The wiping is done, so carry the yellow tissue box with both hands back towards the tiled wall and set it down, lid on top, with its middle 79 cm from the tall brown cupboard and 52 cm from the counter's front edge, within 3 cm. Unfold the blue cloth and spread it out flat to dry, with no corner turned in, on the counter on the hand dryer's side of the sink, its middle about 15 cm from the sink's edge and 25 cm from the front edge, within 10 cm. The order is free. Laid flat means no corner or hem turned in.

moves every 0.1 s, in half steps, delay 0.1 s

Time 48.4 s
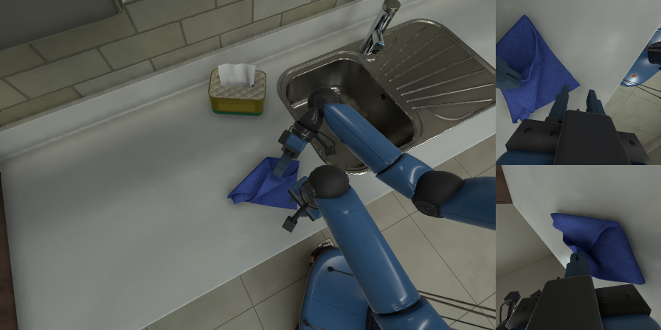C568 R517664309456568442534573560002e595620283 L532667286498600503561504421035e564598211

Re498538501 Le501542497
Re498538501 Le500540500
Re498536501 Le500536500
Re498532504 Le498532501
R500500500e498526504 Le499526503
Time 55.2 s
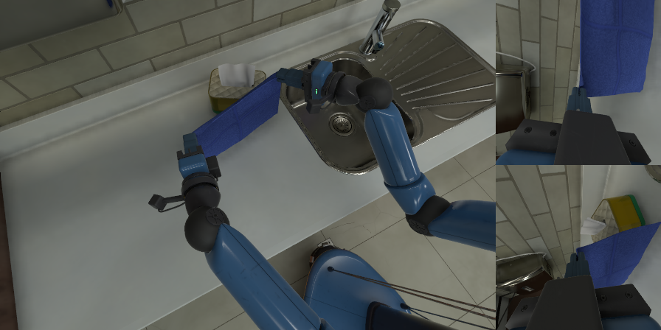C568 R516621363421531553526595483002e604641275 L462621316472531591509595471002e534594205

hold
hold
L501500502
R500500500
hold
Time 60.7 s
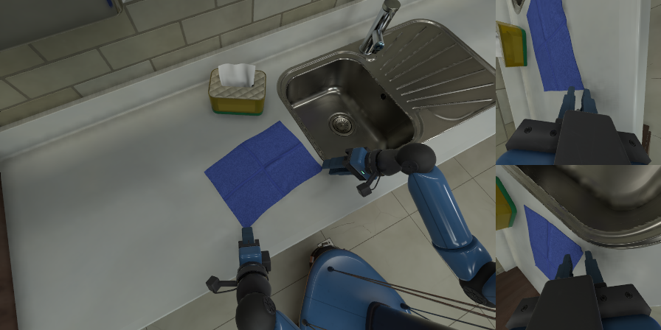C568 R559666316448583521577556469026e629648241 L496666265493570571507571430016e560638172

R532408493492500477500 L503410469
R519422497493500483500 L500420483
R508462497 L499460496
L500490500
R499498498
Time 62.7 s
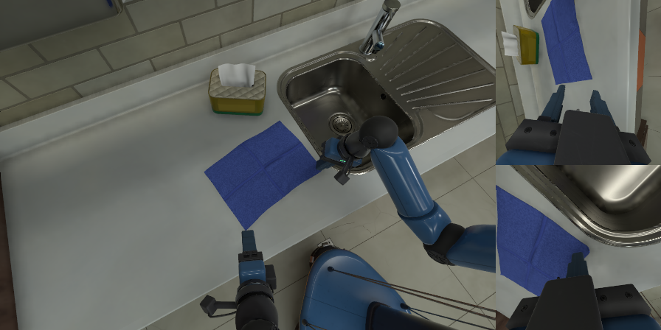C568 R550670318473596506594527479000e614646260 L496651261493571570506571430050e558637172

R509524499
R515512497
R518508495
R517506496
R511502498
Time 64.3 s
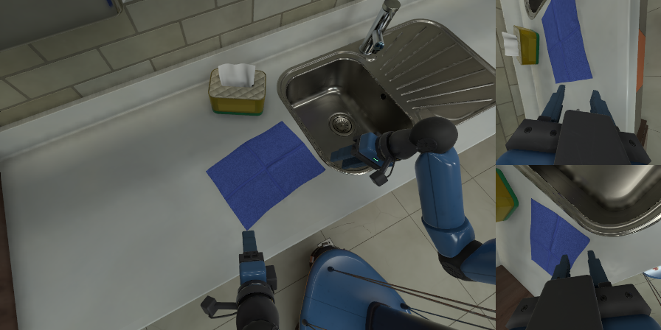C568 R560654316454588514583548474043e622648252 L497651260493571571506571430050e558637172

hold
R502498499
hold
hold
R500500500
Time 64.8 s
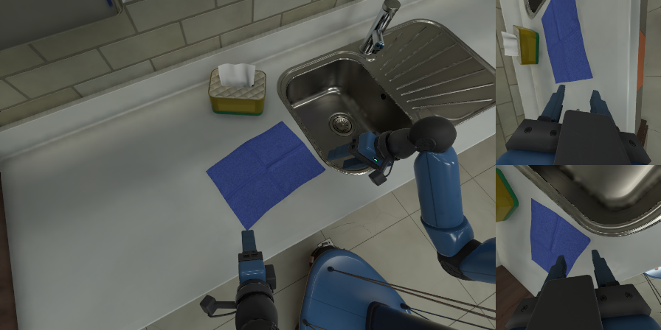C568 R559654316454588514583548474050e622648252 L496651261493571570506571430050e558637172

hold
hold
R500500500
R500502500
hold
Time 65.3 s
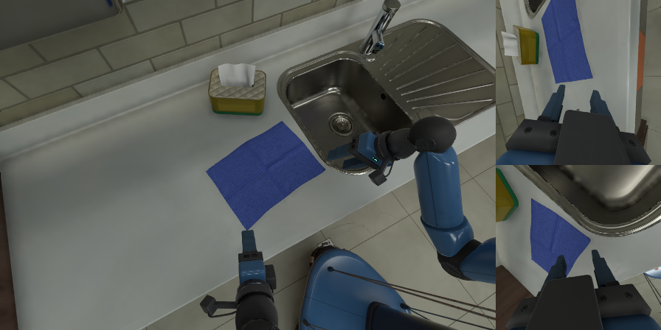C568 R559654316454588514584548474050e622648252 L496651261493571570506571430050e558637172

hold
hold
hold
hold
hold
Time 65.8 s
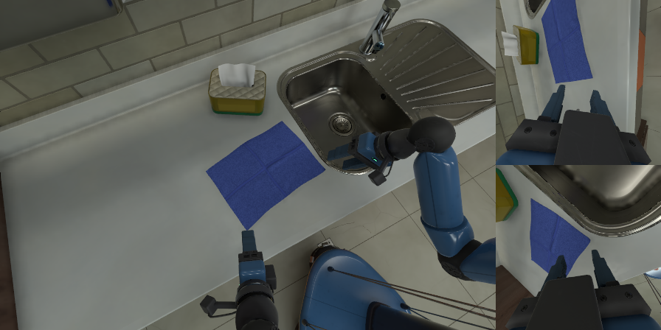C568 R559655316454588514583548474050e622648252 L496651261493571570506571430050e558637172

hold
hold
hold
hold
hold
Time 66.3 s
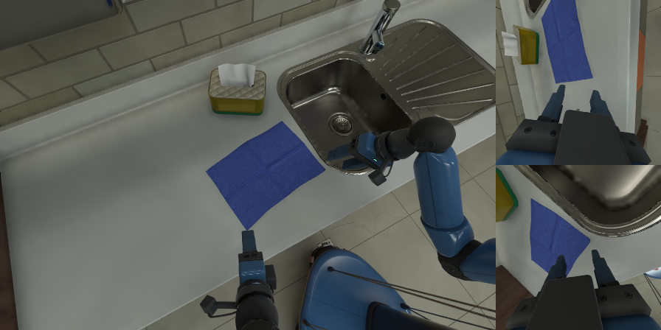C568 R559655316454588514583548474050e622648252 L496651261493571570506571430050e558637172

done
